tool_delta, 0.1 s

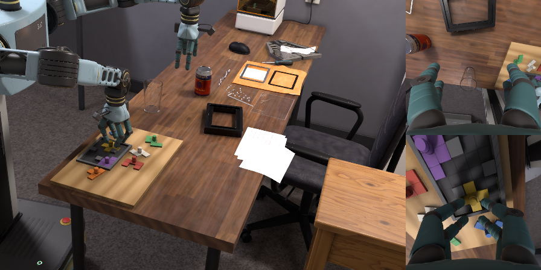R -204 871 1399, 0 100 -1, -80 1 60, 26, tips 19 -22 131, 19 21 131, -19 17 131, -19 -17 131. L 5 669 1644, 0 100 0, -17 0 -99, 112, tips 19 66 131, 19 -66 131, -19 -66 131, -19 66 131. Base. Camera 1659, 5 51 86, 100 -9 0

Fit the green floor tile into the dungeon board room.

R500500496500500500501t500500500i500500500m500504500r500496500 L500500500 B500500500
